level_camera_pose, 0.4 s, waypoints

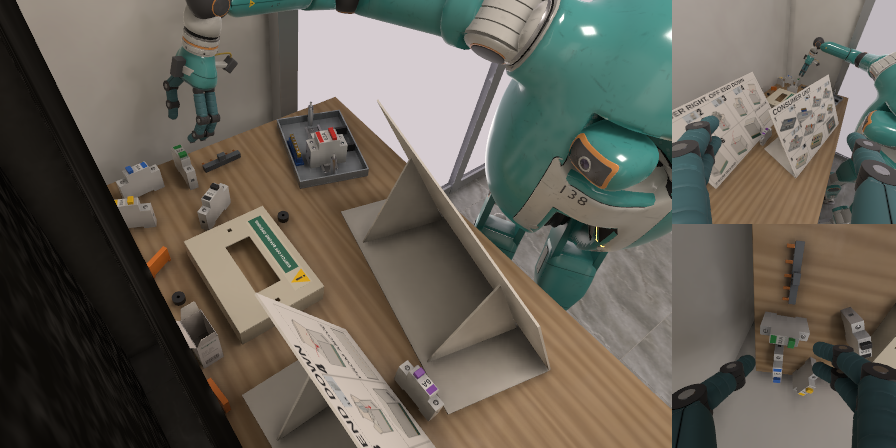R -240 608 708, -28 94 -20, 71 6 -70, 59, tips 0 -38 145, 12 37 146, -12 37 146. L 472 326 188, -82 40 41, 45 0 89, 126, tips 0 75 145, 12 -74 147, -12 -74 147. Base. Camera 739, 5 78 62, 100 -7 0
R440652427472594480571506430059t500500500i500500500m500500500 L618582297418540541545500589126t500500500i500500500m500500500 B500500500

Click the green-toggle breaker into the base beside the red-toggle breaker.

R438652427472594480571507430059t500500499 L618581297
